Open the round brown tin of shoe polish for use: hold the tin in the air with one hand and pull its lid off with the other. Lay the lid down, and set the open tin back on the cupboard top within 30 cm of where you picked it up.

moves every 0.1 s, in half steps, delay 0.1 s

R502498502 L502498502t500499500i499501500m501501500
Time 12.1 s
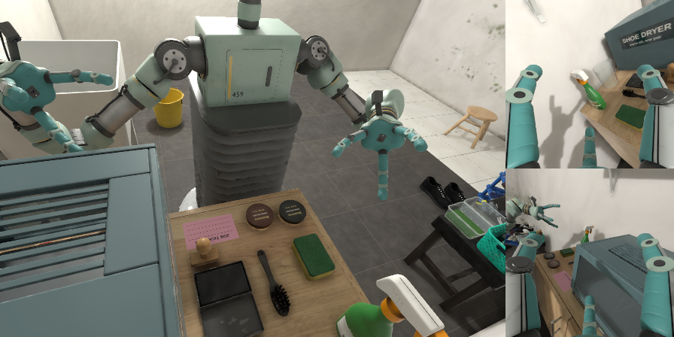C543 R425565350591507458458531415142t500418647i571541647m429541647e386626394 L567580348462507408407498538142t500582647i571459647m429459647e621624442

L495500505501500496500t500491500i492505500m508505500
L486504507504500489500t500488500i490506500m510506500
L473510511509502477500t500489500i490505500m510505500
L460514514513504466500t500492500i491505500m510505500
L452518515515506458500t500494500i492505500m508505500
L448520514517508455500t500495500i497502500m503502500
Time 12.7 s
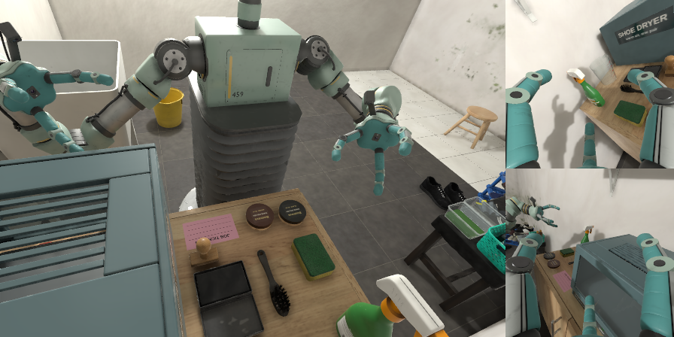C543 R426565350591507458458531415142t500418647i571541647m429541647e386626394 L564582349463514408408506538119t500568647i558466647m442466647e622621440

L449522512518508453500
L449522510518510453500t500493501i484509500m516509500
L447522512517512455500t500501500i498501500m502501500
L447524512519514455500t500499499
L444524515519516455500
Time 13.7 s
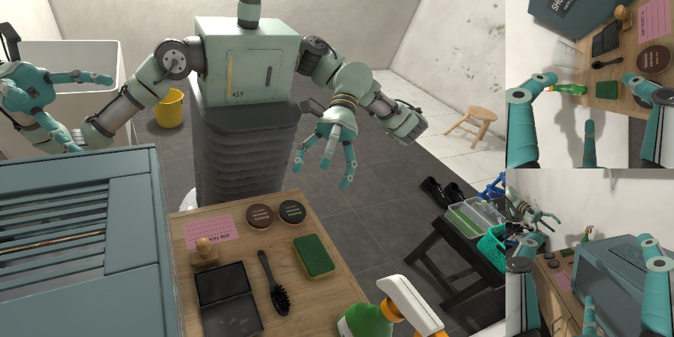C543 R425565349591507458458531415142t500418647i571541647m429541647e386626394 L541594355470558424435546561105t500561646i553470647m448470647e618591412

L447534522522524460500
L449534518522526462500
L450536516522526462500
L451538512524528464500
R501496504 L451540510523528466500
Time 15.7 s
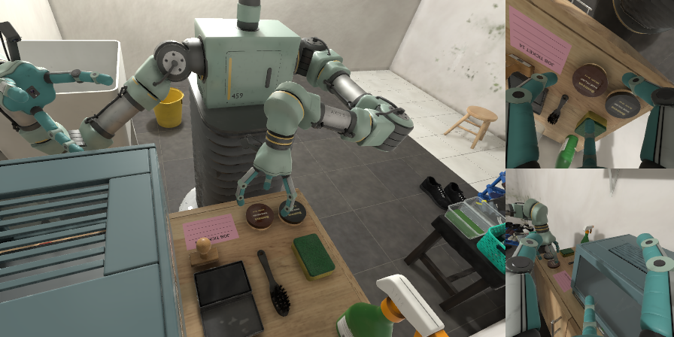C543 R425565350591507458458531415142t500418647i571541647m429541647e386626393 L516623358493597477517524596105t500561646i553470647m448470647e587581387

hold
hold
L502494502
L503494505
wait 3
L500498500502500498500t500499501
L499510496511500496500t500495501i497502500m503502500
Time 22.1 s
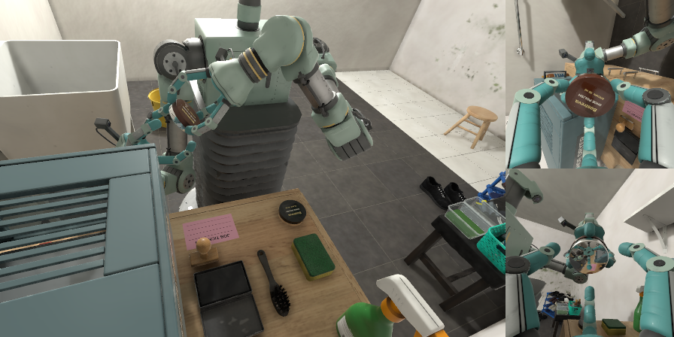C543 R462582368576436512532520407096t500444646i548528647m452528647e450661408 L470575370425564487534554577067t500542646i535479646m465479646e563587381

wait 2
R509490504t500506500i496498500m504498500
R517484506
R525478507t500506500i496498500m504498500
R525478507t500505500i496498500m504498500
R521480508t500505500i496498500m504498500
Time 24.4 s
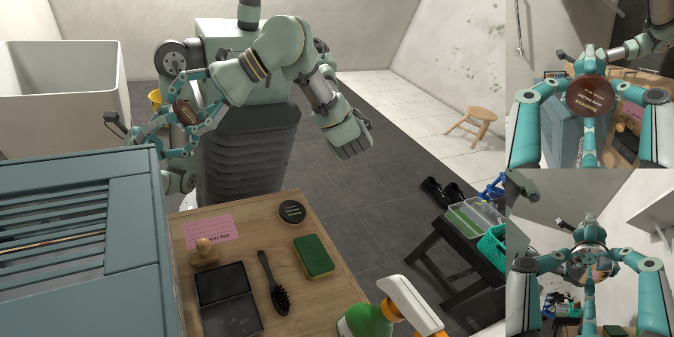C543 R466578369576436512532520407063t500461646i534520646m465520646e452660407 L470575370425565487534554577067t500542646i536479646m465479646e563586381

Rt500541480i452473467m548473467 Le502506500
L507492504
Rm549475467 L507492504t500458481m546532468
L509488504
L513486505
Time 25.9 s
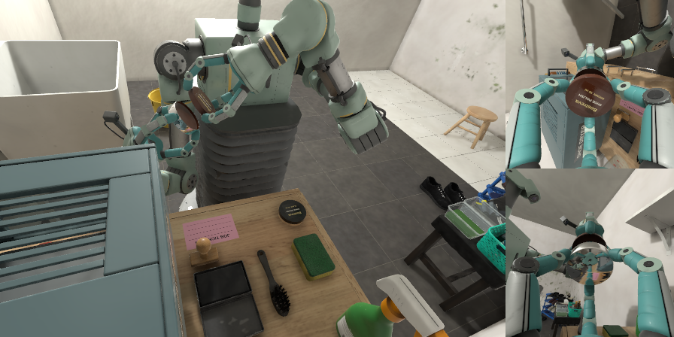C543 R466578369576436512532520407061t500462645i533520646m466519646e452661407 L478567371425564487533554577067t500542646i535479646m465479646e570581381

hold
hold
L521502496500502498500
L543510488499502494500
L569532473495506485500
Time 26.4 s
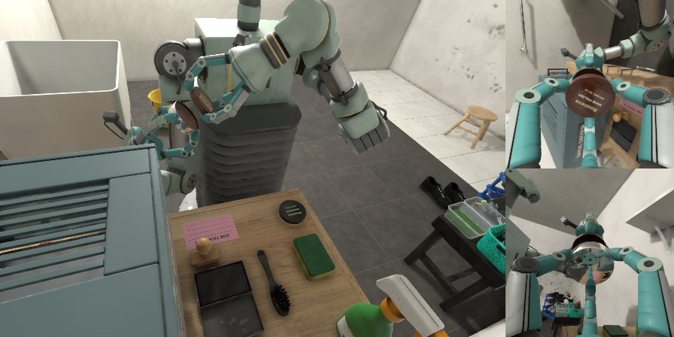C543 R466578369576436512532520407061t500463645i534520646m467521646e452661407 L480568371425565488534554577067t500542646i535479646m465479646e570581381

L583554462491512474500e554516517
L587570452489518465500e546512515
L586576450490520459500e538508514
L579576451490522457500
L573576454490522457500
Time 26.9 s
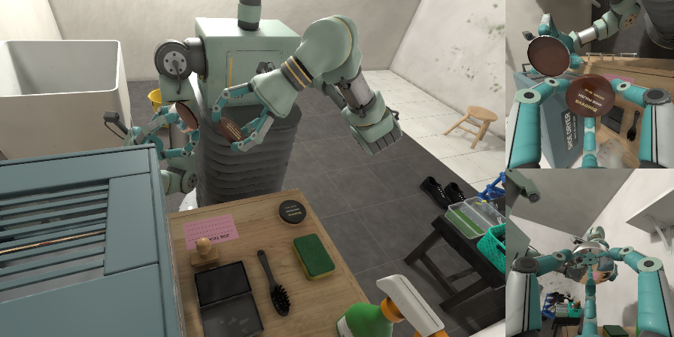C543 R466578369576436512532520407061t500463645i534520646m467521646e452660407 L496580362437577490551550570067t500542646i535479646m465479646e579582384

L568574455491524455500
L564574456493526456500
L562576457495526456500e500500500
L559578459494526458500i454531469
Ri451473466 L557584463496526458500
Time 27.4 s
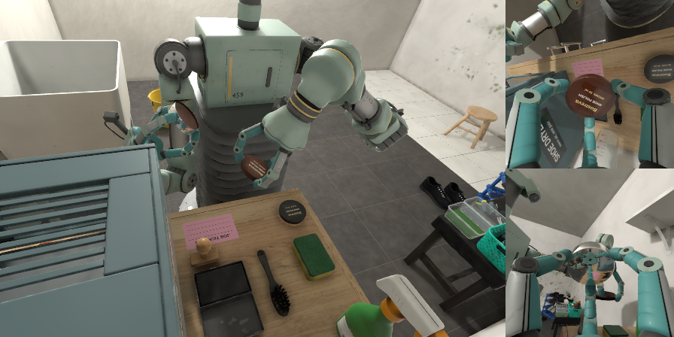C543 R466578369576436512532520407061t500463645i534520646m467521646e452660407 L509595353461592494574535557067t500542646i535479646m465479646e582580385

L554588464499528457500
L552598466501528457500e488512498
L548608467500528459500
L543616470502526462500e482532498
L535620477502522468500
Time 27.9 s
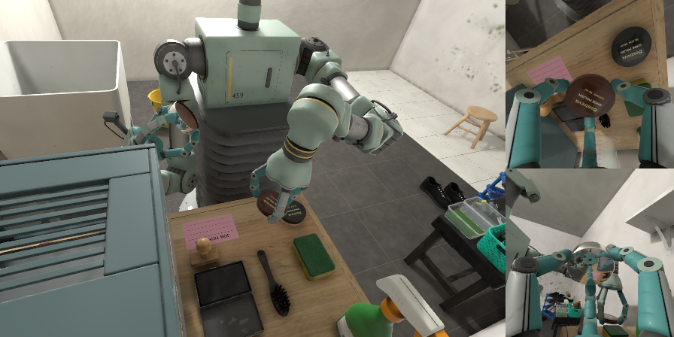C543 R466578369576436512532520407061t500463645i534520646m467521646e452660407 L520615345488599498590512541067t500542646i535479646m465479646e580583385

L526610485502514478500
L516594491500508488500
L511570496
R501496504 L506548499
L504526503
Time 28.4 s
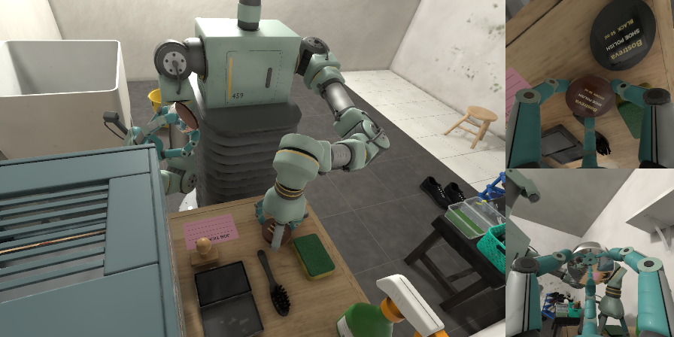C543 R466578369576436512532520407061t500463645i534520646m467521646e452660407 L525636342500600500594500533067t500542646i535479646m465479646e577595386

hold
Ri451474466m549474467
L500498502
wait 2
L502498502t500477494i473518490m526518490
L502500502t500501500i499500500m501500500
Lt500501500i501499500m499499500
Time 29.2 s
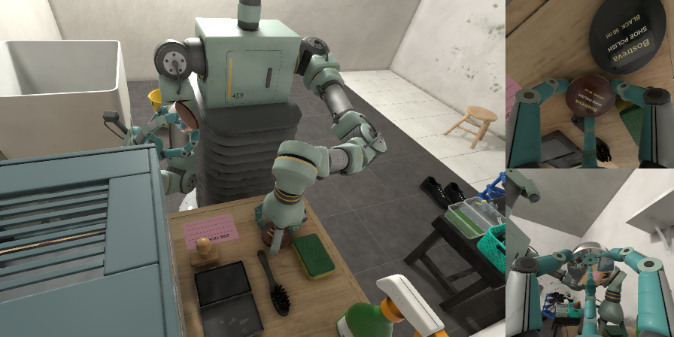C543 R466578369576436512532520407061t500463645i534520646m467521646e452660407 L525637342500600500594500533067t500542646i536479646m465479646e577596386

Lt500502500i502499500m498499500
Lt500502500i502499500m498499500
L500498502t500507500i507496500m492496500
L499486504t500511500i511494500m489494500
Rt500538482 L499466504t500507500i512494500m488493500
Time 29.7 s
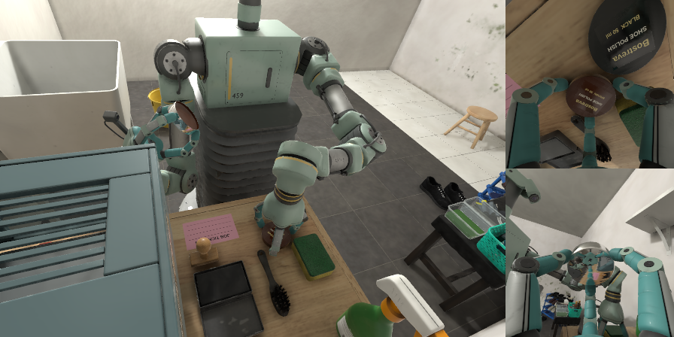C543 R466578369576436512532520407061t500463645i534520646m467521646e452660407 L525638342500600500594500533076t500548646i539477646m461478646e577596386

L494436507499496504500t500502500i506497500m493496500e506456491
L492408511498492510500i501500500m499500500e516440493
L480386518498486520500i498501500m502501500e518434493
L471374525496480528500
L461374531497476536500
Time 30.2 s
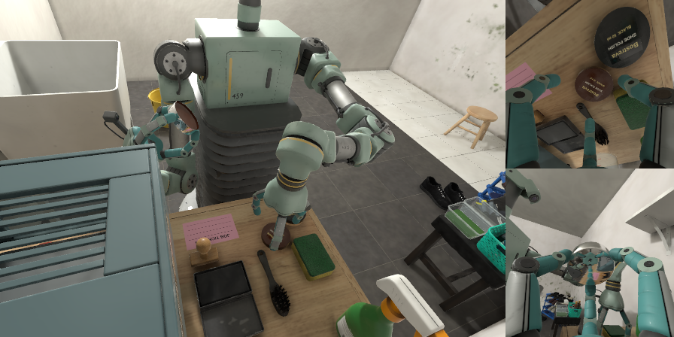C543 R466578369576436512532520407061t500463645i534520646m467521646e452660407 L523623344494600499592506538094t500554646i548473646m452472646e580585385

L454380538498474538500
L449390541500474541500e523470507
L444398544501474543500e517480506
L440408545501474543500e511494504
L437412546503474544500e507502504
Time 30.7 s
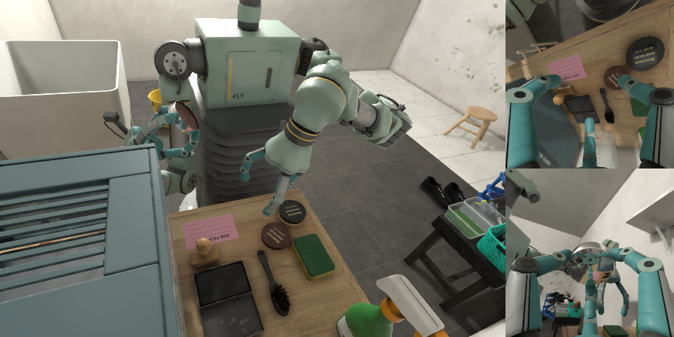C543 R466578369576436512532520407061t500463645i534520646m467521646e452661407 L512601350469595495580529553093t500554646i547473646m453473646e584577386

L435418548506474542500e498508500
L433420550508474542500e496510499
L426422550510476543500
L422420553509476545500
L415422554510478543500
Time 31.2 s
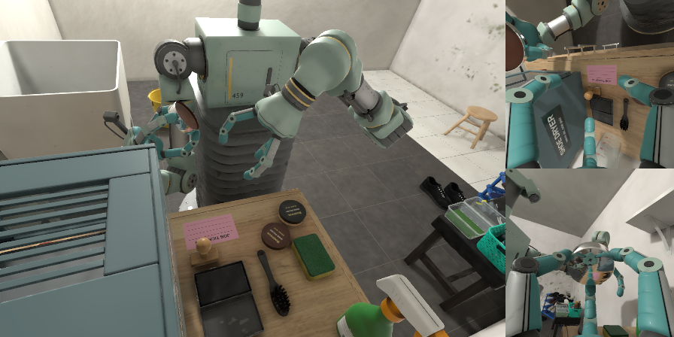C543 R466578369576436512532520407061t500463645i534520646m467521646e452660407 L498585359444583491558547567093t500554646i547473646m453473646e583578385

L409424557510480543500
L408432551511484537500e450508484
Rt500537483i450474466m549475468 L414446544508488530500e444512483
L429468530506492522500e450514486
L445488519e459514490
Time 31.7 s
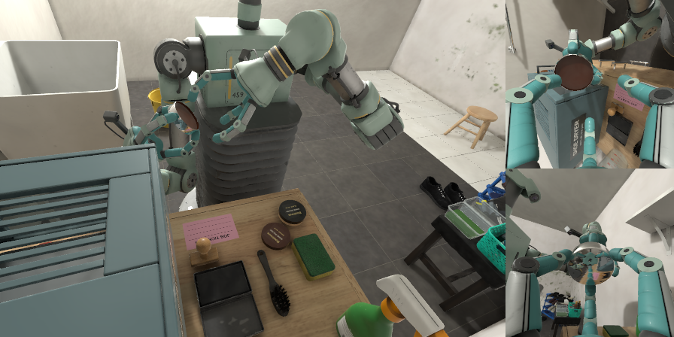C543 R466578369576436512532520407061t500463645i534521646m467521646e452660407 L480572369427567488536554576093t500554646i547473646m453473646e574578382

L467498510
hold
hold
hold
hold
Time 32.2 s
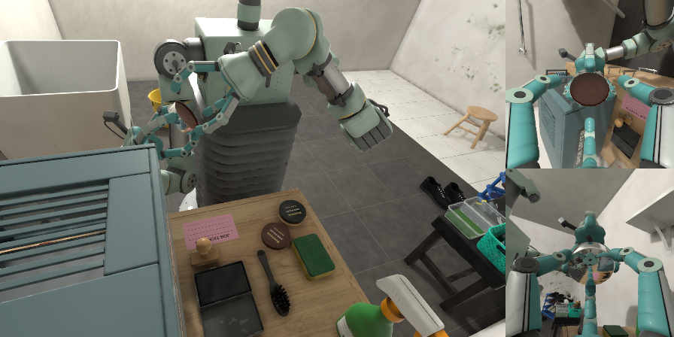C543 R466578369576436512532520407061t500463645i534521646m467521646e452660407 L474571370424564487533554577093t500554646i547473646m453473646e571579382

L492504500t500496500i495503500m505503500
L484512499
L478518498t500495500i495503500m505503500
L478518498t500495500i495503500m505503500
L482514498500500500500t500495500i496502500
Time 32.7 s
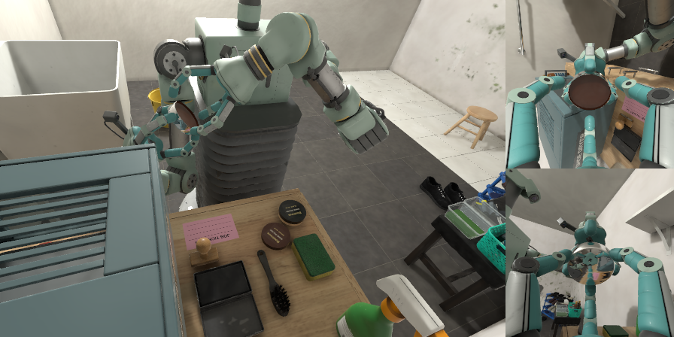C543 R466578369576436512532520407061t500463645i534521646m467521646e452660407 L472574370424564487533554577082t500549646i542476646m458476646e569581381

L486510499t500495500i496502500m504503500
L492506500t500495500i496502500m504502500
Li496502500m504502500
Lt500496500i496502500m504502500
Lt500496500i496502500m504502500
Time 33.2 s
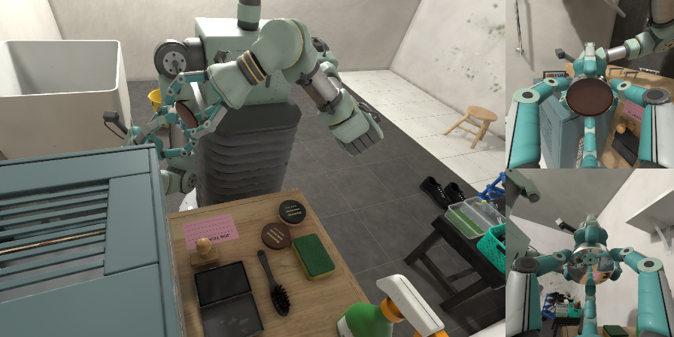C543 R466578369576436512532520407061t500463645i534521646m467521646e452660407 L469576369425564487533554577069t500542646i537479646m463479646e567582381

Lt500501500i501500500m504502500
Lt500500501i499501500m501500500
Lt500483496i479512494m520512494
Lt500467488i460523480m538522480
Lt500457479i451529466m548528466
hold
Lt500459480i453529467
Rt500536484i450475466
Rt500519494i470485488m529486489
Rt500501500i500500501m501500500 L504496503
Rt500499500i501500500m499501500
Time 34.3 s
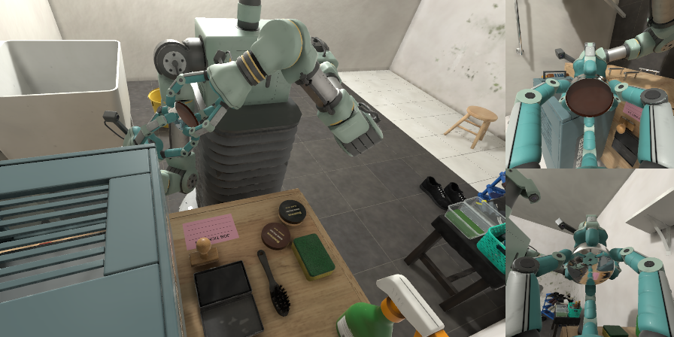C543 R466578369576436512532520407065t500462645i536522647m465522646e452660407 L469576369424564487533554577061t500539646i534479646m468480646e567583381

Rt500497500i501501500m498501500
Rt500497500i502501500m498501500 L501496504
Rt500492500i506503500m494503500
Rt500484501i514508500m486507500 L507492504
Rt500477501i519510500m481510500 L519486506
R500500502t500480501i516509500m483509500 L544488503499500496500e531492506
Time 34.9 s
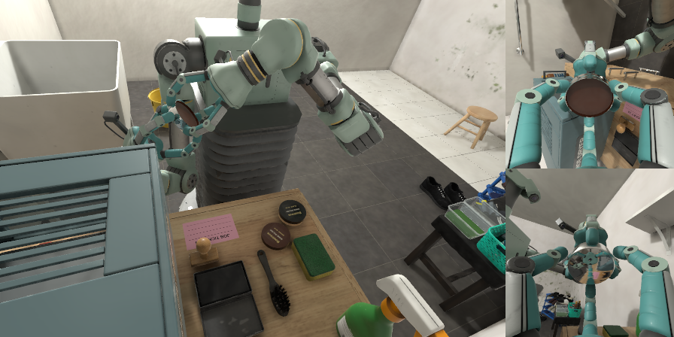C543 R466578369576436512532520407082t500452646i543525647m458526646e452660407 L470575369425564487533554577061t500539646i534479646m468480646e567582381

R496502501 L576496497498502489500
R492506500m495502500 L596520489498506479500
R485510501 L602548480497510467500
R482512500 L593572474496512458500
R480514500 L581584472497514453500e534486511
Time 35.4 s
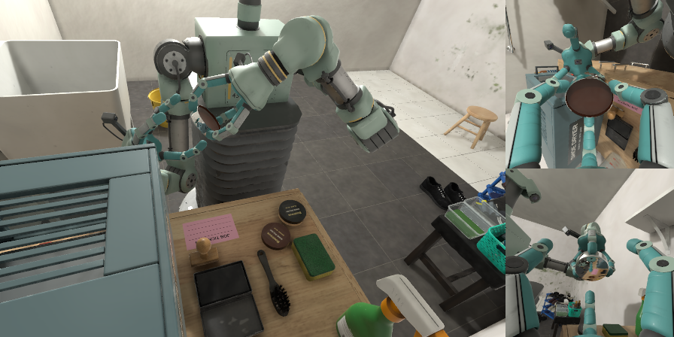C543 R465579369576436512532520407119t500432647i558534647m441534647e450661408 L485579367432573489542551575061t500539646i534479646m468480646e580579384

R482514498 L569588471498516451500e517488506
R484512499 L559588473498518449500e502484500
R488508500e490504498 L552590474498518449500e491486496
R491506502 L548592475500518449500e481488492
R493504503e495506495 L543598478502518449500e475500491
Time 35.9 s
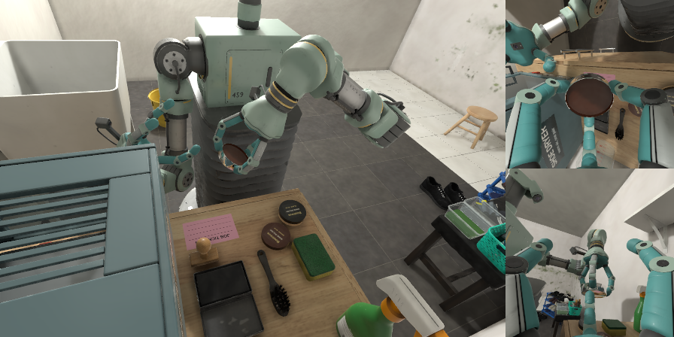C543 R461582368576436512532520407120t500432647i558534647m441534647e448661409 L498597361459591493565534568061t500539646i534479646m468480646e581576384

L539602479502518449500e467506489
R500496502 L534610482502518449500e465518491
Re500496500 L529624486504518452500e457534489
L525624489504516460500e459548492
L518616493504512472500e472564498
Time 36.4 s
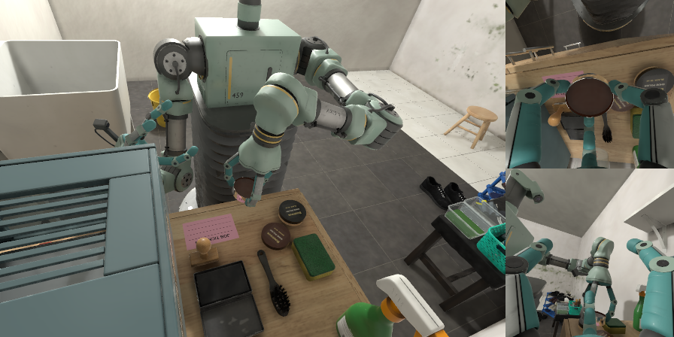C543 R461583368576436512532520407120t500432647i558534647m441534647e447661410 L506617357488599498579511561061t500539646i534479646m468480646e575578383

L511594496
L506568499
L504542501
L502520502
hold
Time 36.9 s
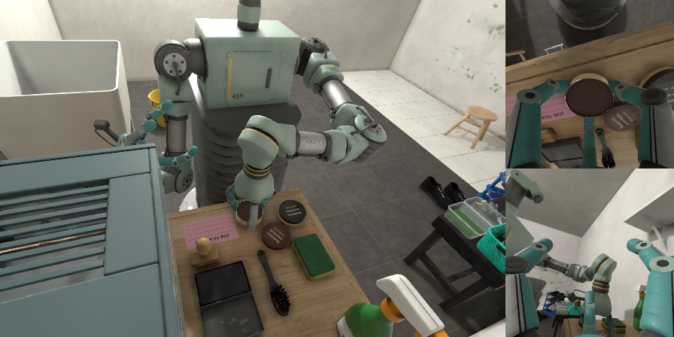C543 R461583368576436512532520407120t500432647i558534647m441534647e448661409 L508636356500600500583500556061t500539646i534479646m468480646e572589383

hold
L502498502
hold
Lt500469488i461524479m537524479
L502498502t500489497i485509496m514509496
L502500502t500501500i501500500m500499500
Lt500502500i502499500m499499500
Lt500502500i502499500m498498500
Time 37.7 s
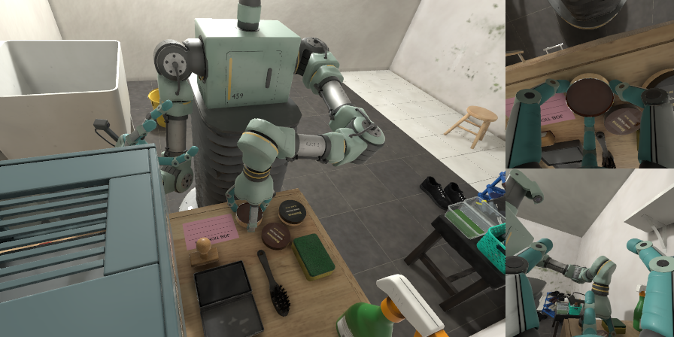C543 R461583368576436512532520407120t500432647i558534647m441534647e448661409 L508637356500600500583500556064t500540646i535479646m467480646e572590383

Lt500503500i503498500m497498500
L502496502t500512500i510494500m488494500
L502482502i510495500
L501462504
L503430507493500503500t500503500i503499500e511454496
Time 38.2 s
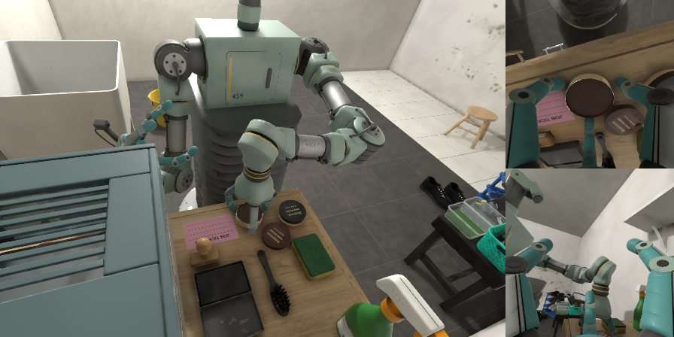C543 R461583368576436512532520407120t500432647i558534647m441534647e448661409 L508636356500600500583500556088t500552646i545473646m456474646e572589383

L504404511485500505500e523438499
L507384518471500510500t500501501e536430503
L507380524463500513500e549430510
L510386529458500514500e549440512
L510394531460500514500
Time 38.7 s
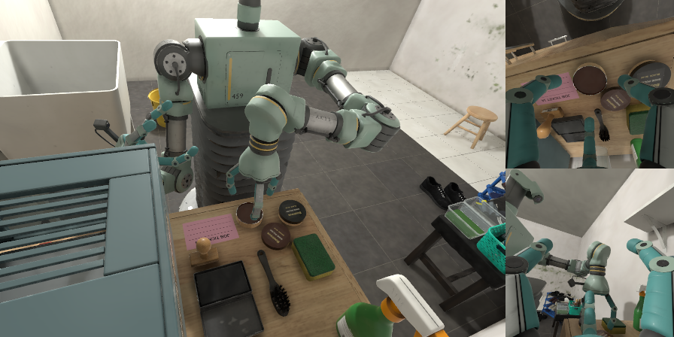C543 R461583368576436512532520407120t500432647i558534647m441534647e448661409 L509620357496599488582510556092t500555647i547473646m454473646e577578383

L509416528469500512500
L508436522480500508500
L505460515489500504500
hold
hold
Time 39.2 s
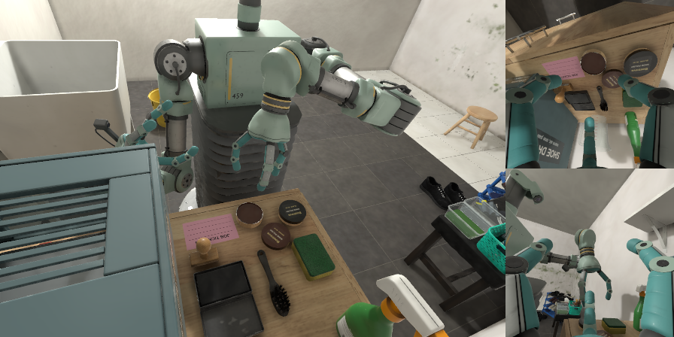C543 R461583368576436512532520407120t500432647i558534647m441534647e448661409 L510604361489594468581527552092t500555647i547473646m454473646e584568385

hold
hold
hold
hold
hold
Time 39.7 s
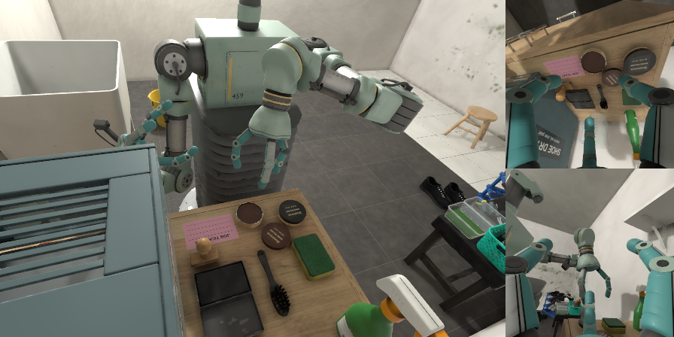C543 R461583368576436512532520407120t500432647i558534647m441534647e448661409 L510603361488594468581528552092t500555647i547473646m454473646e584567386

hold
hold
hold
hold
hold
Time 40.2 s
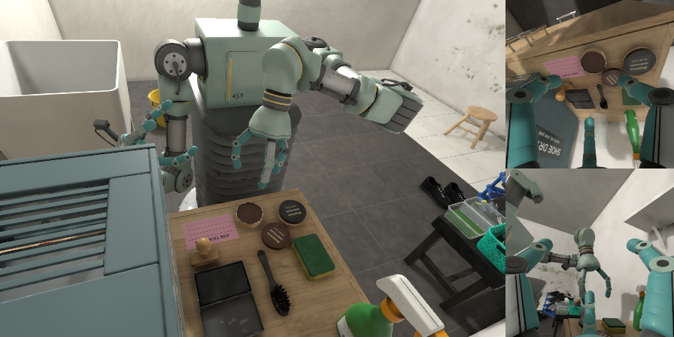C543 R461583368576436512532520407120t500432647i558534647m441534647e448661409 L510603361489594468581528552092t500555647i547473646m454473646e584567386

done
